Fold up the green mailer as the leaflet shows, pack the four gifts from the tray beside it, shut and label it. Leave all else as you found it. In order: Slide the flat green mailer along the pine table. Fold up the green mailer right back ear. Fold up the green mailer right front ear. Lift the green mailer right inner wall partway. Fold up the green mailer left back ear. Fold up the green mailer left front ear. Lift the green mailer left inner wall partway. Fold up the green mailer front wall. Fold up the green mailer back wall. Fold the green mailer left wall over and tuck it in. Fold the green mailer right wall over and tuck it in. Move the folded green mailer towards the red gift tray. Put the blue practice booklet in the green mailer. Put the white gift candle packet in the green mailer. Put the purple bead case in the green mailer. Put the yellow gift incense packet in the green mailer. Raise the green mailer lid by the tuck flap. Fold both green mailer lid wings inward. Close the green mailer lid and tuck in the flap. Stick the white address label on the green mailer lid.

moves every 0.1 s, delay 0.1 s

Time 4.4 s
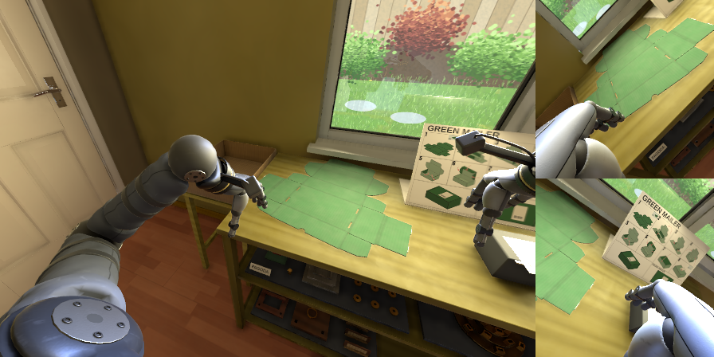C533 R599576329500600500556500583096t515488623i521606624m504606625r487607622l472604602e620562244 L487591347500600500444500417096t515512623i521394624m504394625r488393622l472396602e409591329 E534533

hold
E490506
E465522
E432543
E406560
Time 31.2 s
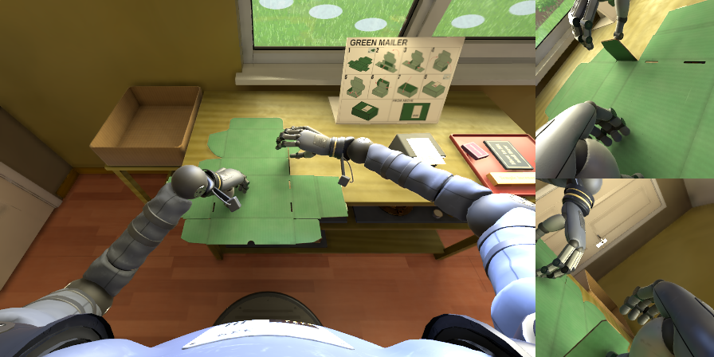C554 R516631369435566538429430501050t515514625i521579625m504579625r488580622l473582609e606594291 L474647336500600500445500416051t515486625i521421625m504421625r488420622l472418609e407626264 E500554

R530503474501504505500
R527504467501503504500 Lt502493500m500499501
R521505461 Li501500500
R516506458 Lt502493499
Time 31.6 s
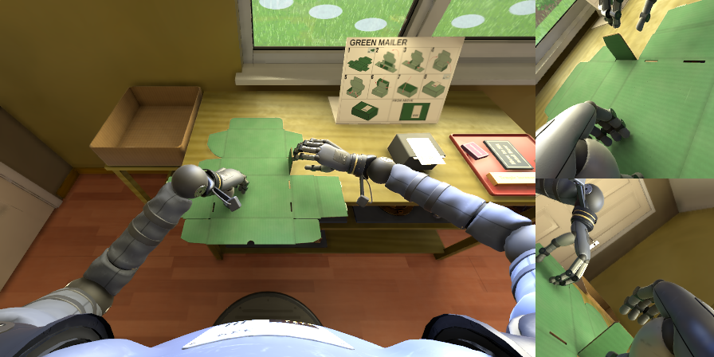C554 R527632354434562542432426503050t515514625i521579625m504579625r488580622l473582609e617595275 L474647336499600500445499416049t515486625i520424625m504420625r488420622l472418609e407626264 E500554

R513507457 Li501499500
R512507457 Li500498501
R513507457
R513506457 Lt501495500i500497501
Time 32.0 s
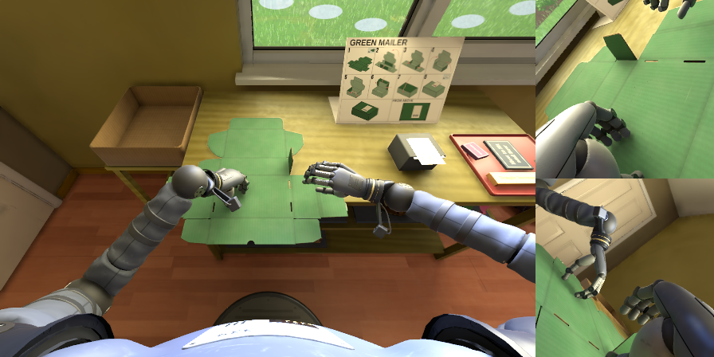C554 R533635334434562542432426503050t515514625i521579625m504579625r488580622l473582609e626591260 L474647336500600500445500416046t516483624i521424625m504420625r488420622l472418609e407626264 E500554

R512506458 Li500496501
R511508462 Lt500497500i501495501
R509511467 Lt500498500i501494501
R505518477
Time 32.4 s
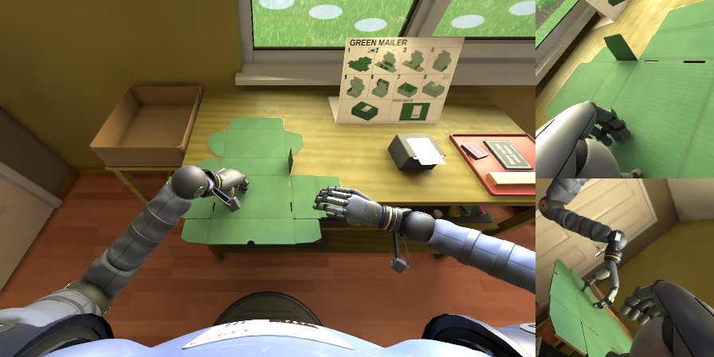C554 R538638317434562542433426503050t515514625i521579625m504579625r488580622l473582609e631585248 L474647337500600500445500416045t516482624i521424625m504420625r488420622l472418609e407626264 E500554

R500525488 Lt500499501i501493501
R495527496 Lt500500501
R491525500e491518505 Lt499501500i501492500m499500501
R485515501500500500500e492514506 Lt499502500i500492500
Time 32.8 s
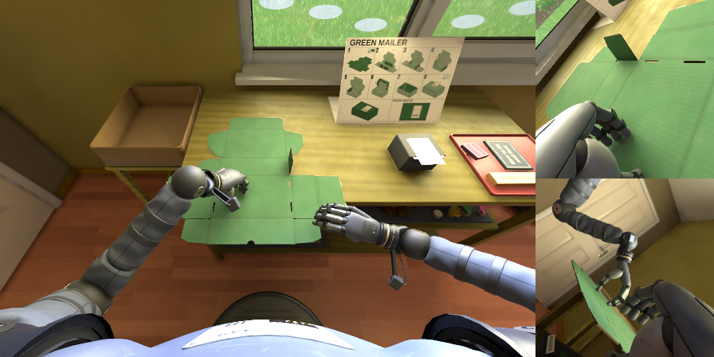C554 R536649313434562541433426503050t515514625i521579625m504579625r488580622l473582609e628592248 L474647336500600500445500416046t516482625i521423625m504420625r488420622l472418609e407626264 E500554

R480503502 Lt499502500i500492500
R479494501 Lt499502500
R481487502 Lt500503500
R485479503499499499500
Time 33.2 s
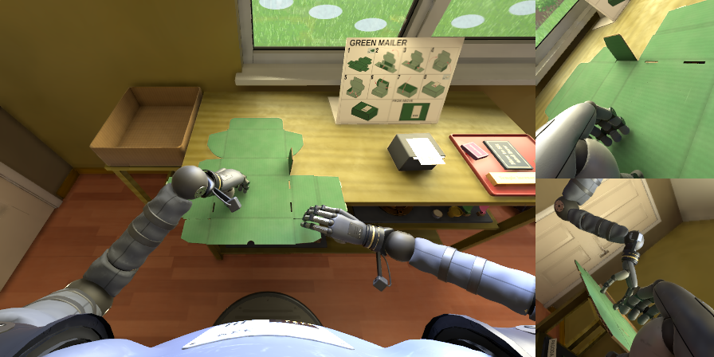C554 R528647313434562542433426503050t515514625i521579625m504579625r488580622l473582609e626595249 L474647336500600500445500416049t515483624i521419625m504421625r488420622l472418609e407626264 E500554

R487474503499498498500 Lt500504500
R486473503499498497500 Li500497501
R482474504499498497500t500502500
R476479504499498497500 Lt499504501i500498501
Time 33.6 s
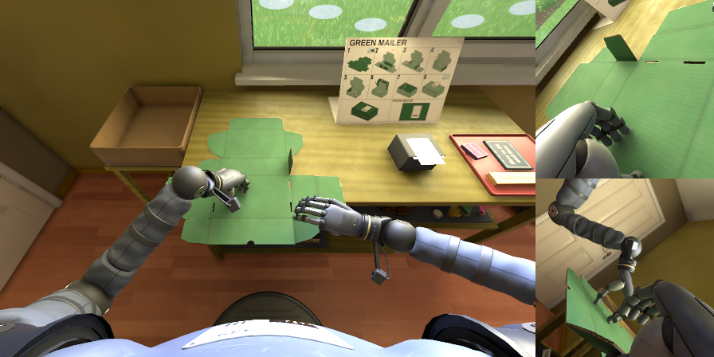C554 R521635314435565539430429502052t516512625i521579625m504579625r488580622l473582609e628590254 L474647337500600501445501416049t515484624i521419626m503422625r488420622l472418609e407626263 E500554

R472486502499497497500 Lt499504501m501498501
R470495500499497497500t499503499 Li500498500
R470502498499498498500t499504499 Lt499505501
R472510497499498498500 Lm500497501
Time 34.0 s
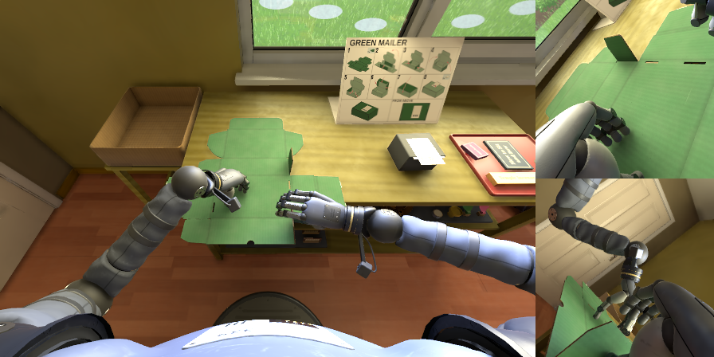C554 R509633313437569536427432500051t514513624i521579625m504579625r488580622l473582609e624592263 L474647336500600500445500416049t515484625i521419626m504421625r488420622l472418609e407626263 E500554

R475516497499498497500 Lt499506500i500499500
R481518499499498498500t501503500
R486517500499498499500
R490516501500499499500t501501501 Lt499506500
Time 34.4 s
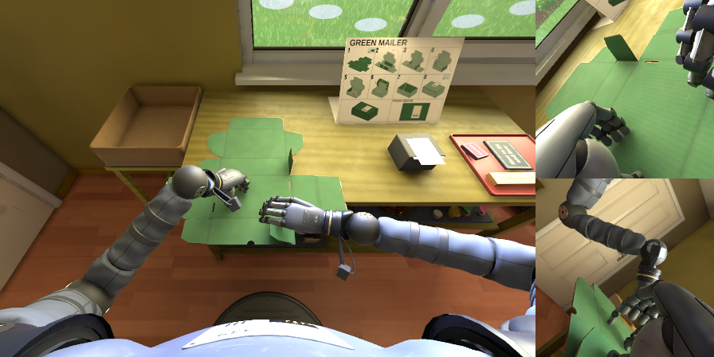C554 R500640312438571533425434499047t514517624i521579625m504579625r488580622l473582609e618598269 L474647337500600500446500416049t515485624i521420626m504422625r488420622l472418609e407626264 E500554

R493514501500500499500 Li500499500
R497509502499500499500t502498501 Lt499507500i500499500m500496501
Rt502495501 Li500501500
R502498503t503493501 Lt500501500i500501500m500498501
